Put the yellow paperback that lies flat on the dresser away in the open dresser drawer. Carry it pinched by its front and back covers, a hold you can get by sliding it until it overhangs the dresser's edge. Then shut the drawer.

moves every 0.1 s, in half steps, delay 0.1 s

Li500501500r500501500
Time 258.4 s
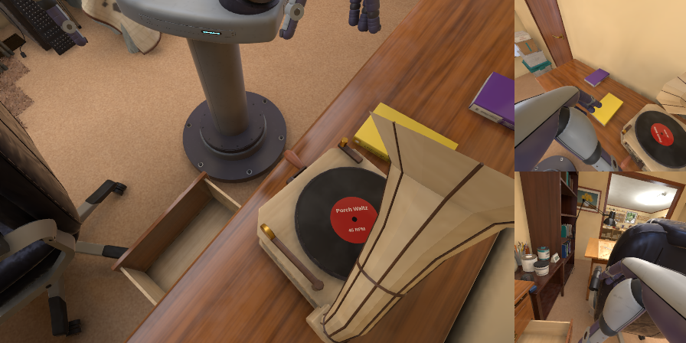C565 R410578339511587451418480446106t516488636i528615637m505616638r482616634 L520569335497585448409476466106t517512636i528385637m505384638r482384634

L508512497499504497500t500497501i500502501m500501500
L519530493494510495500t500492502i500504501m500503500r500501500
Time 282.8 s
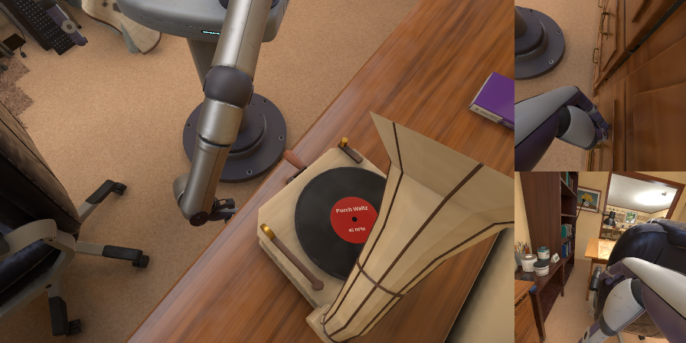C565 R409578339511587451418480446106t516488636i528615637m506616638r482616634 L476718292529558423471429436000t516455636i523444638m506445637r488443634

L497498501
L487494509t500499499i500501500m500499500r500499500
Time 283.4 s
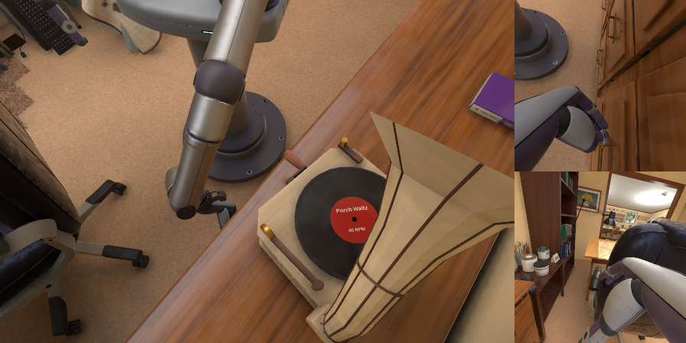C565 R410578339511587451418480446106t516488636i528615637m506616638r482616634 L468714298529557423471429436004t516459636i523438638m506438638r487437634

L451448539t501507501i501494500m500493500r499493500
L456448537t500503500i500498499m500497500r500497500
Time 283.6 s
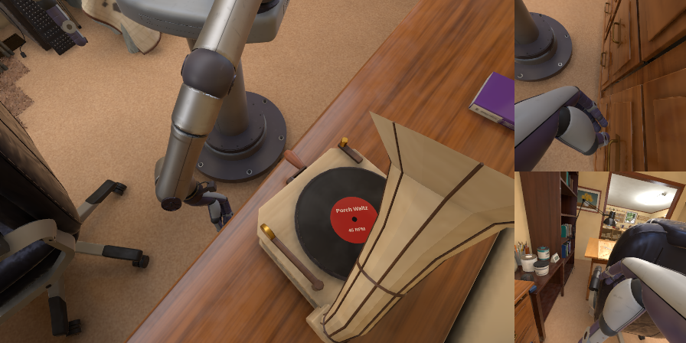C565 R410578339511587451418480446106t516488636i528615637m506616638r482616634 L463708302529557423471428437010t516462637i524435638m506435638r487435634

L461454531t500507500i501492500m500492500r499492500
L472466522t500511500i501489500m500489500r499490500
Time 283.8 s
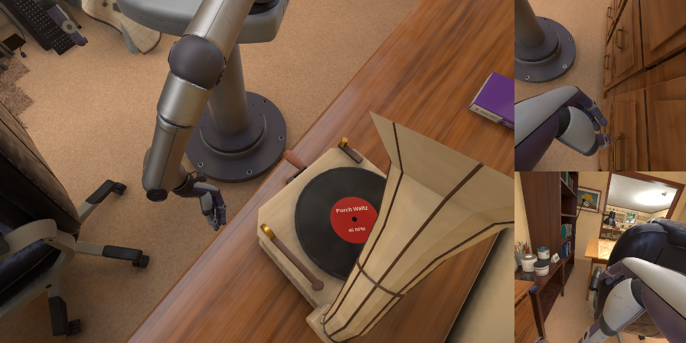C565 R410578339511587451418480446106t516488636i528615637m506616638r482616634 L458703306529557423471428437017t516465637i524432638m505432638r487431634

L485482513t500516500i501484500m500486500r499486500
Lt500518500i502483500m500485500r499485500
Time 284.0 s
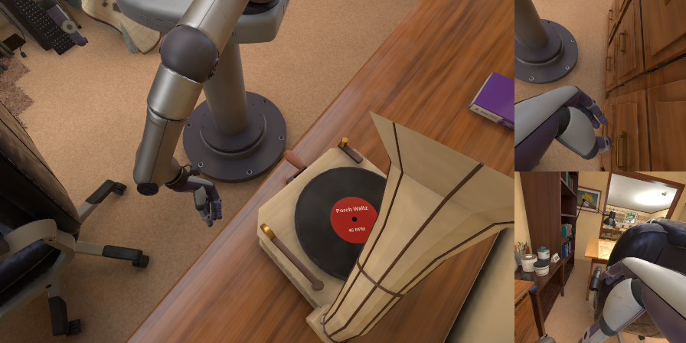C565 R410578339511587451418480446106t516488636i528615637m506616638r482616634 L456700308529557423471429436035t516474637i525423638m506423638r486423634

Lt500518500i502483500m500483500r498483500
Lt500518500i502483500m500481500r499484500
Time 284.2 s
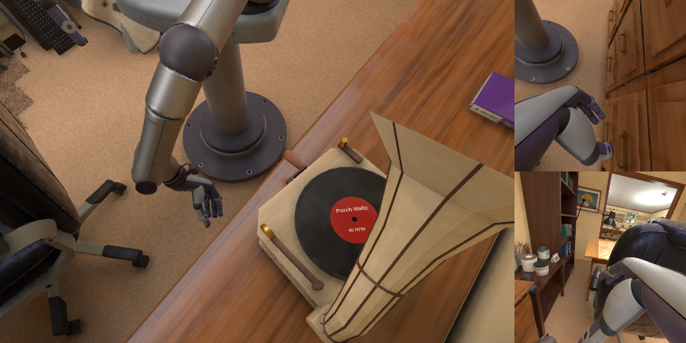C565 R410578339511587451418480446106t516488636i528615637m505616638r482616634 L456700308529557423471429436057t516485637i526412638m506413638r485412634

L500500500t500518500i502483500m500481500r498482500
Lt501515500i501485500m500482500r499485500
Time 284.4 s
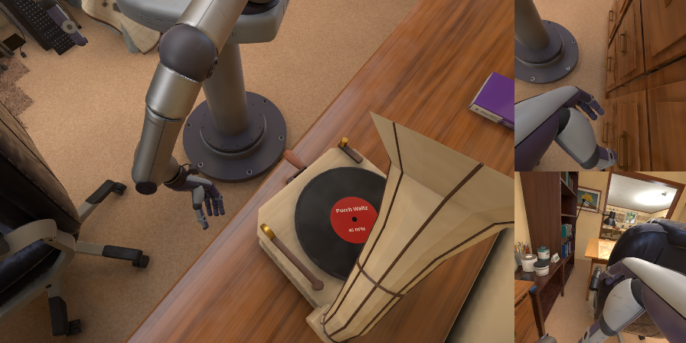C565 R410578339511587451418480446106t516488636i528615637m505616638r482616634 L456700308529557423471429436074t516493637i527403638m506403638r484404634

Lt500515499i501486500m500485500r499487500
Lr499491500
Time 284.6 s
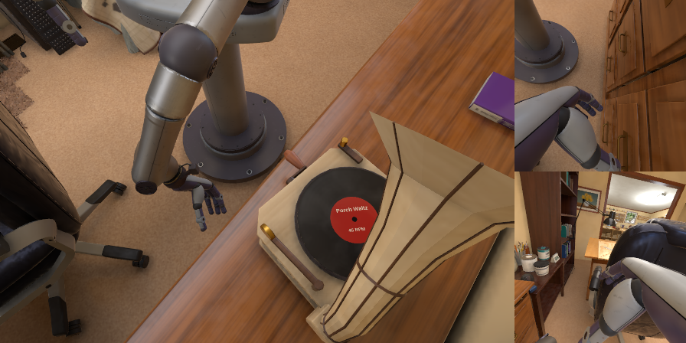C565 R410578339511587451418480446106t516488636i528615637m505616638r482616634 L456700308529557423471429436100t517506637i528391638m506390638r483392634

Li501495499r499493500
hold
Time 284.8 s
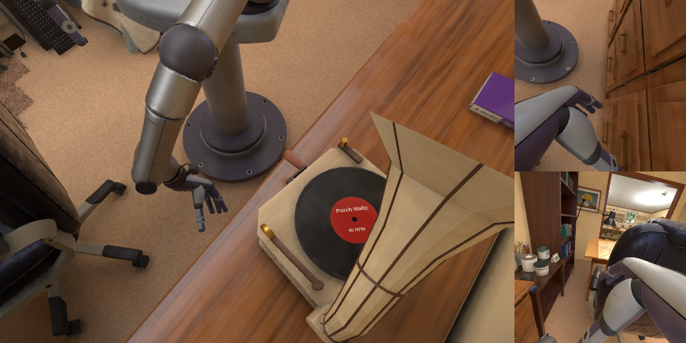C565 R410578339511587451418480446106t516488636i528615637m505616638r482616634 L456700308529557423471429436106t516511636i528387638m505386638r483388634

hold
hold
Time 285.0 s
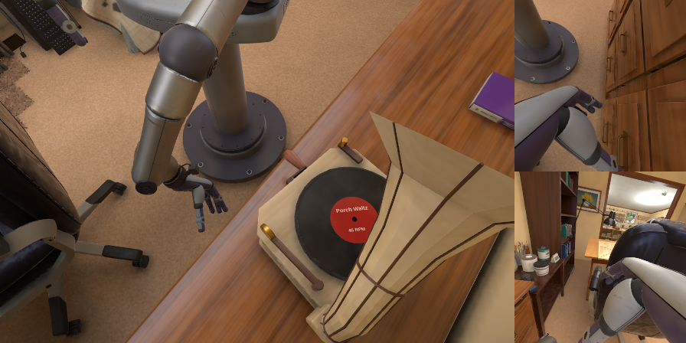C565 R410578339511587451418480446106t516488636i528615637m505616638r482616634 L456700308529557423471429436106t516511636i528386638m505385638r483386634

hold
hold
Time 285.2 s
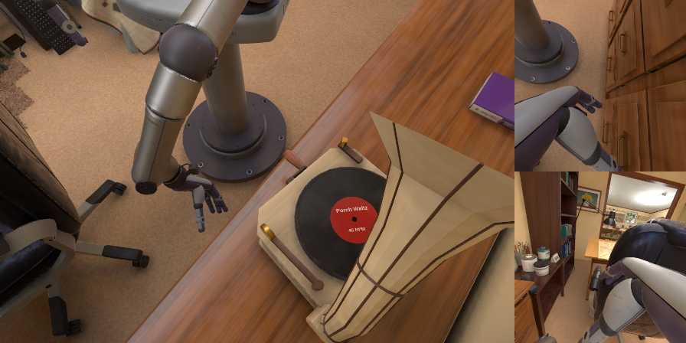C565 R410578339511587451418480446106t516488636i528615637m506616638r482616634 L456700308529557423471429436106t516511636i528386638m505385638r482385634

hold
hold
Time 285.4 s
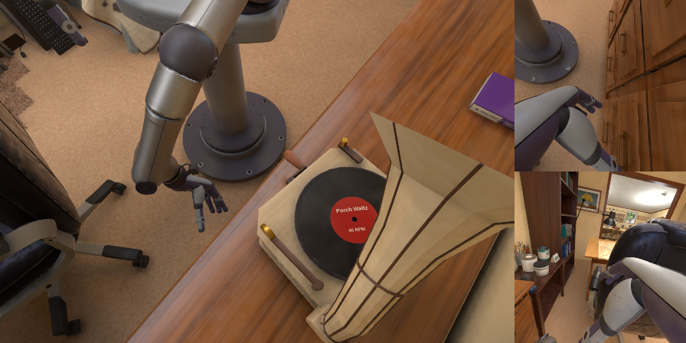C565 R410578339511587451418480446106t516488636i528615637m505616638r482616634 L456700308529557423471429436106t516511636i528386638m505385638r482385634

hold
hold
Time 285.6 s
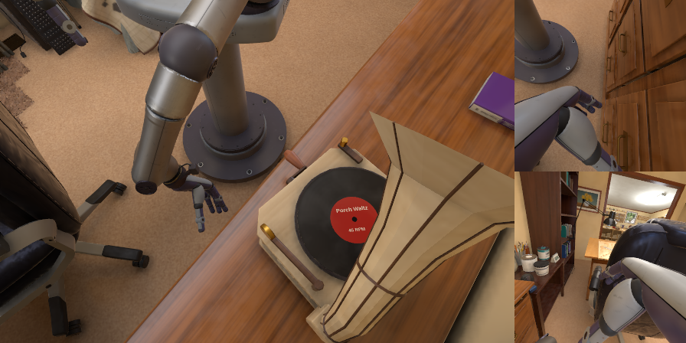C565 R410578339511587451418480446106t516488636i528615637m505616638r482616634 L456700308529557423471429436106t516511636i528386638m506385638r482385634

done
